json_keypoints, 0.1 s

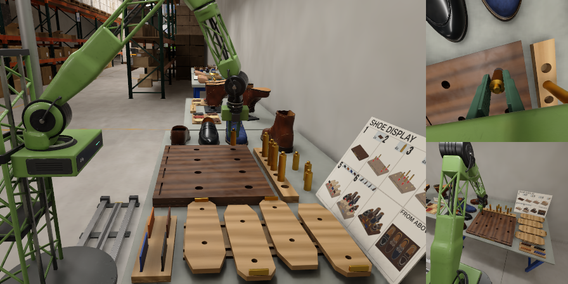R 760 155 88, 0 21 -98, 100 0 0, 24. Base. Camera 575 -1166 467, 7 95 -29, 100 -7 1
{"arm": {"points": [759.6, 130.4, 205.3, 737.9, 155.3, 87.9, 781.6, 155.3, 88.0]}, "base": [0.0, 0.0, 0.000]}

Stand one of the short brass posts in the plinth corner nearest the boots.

{"arm": {"points": [759.6, 130.4, 199.3, 741.7, 155.3, 81.9, 777.7, 155.3, 82.0]}}
